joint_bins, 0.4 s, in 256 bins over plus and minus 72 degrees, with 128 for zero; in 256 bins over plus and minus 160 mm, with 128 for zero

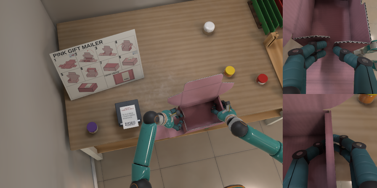R joints 33 32 -28 109 4 -80 139, 556 -211 830, 71 -10 -69, -11 -99 3, 5, tips 0 -12 145, 12 10 147, -12 10 147. L joints 62 27 -35 65 86 -77 25, 549 12 853, -6 -67 -74, -99 10 -1, 13, tips 0 15 142, 12 -15 144, -12 -16 144. Torso joints 471. Base. Camera 308 310 2146, 32 -12 -94, -35 -94 0

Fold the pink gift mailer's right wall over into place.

128 128 128 128 128 128 128 0 128 128 128 128 128 128 128 128 128 131 124 126 128 125 129 133 64 128 131 129 128 126 129 128 126 129 128 128 128 128
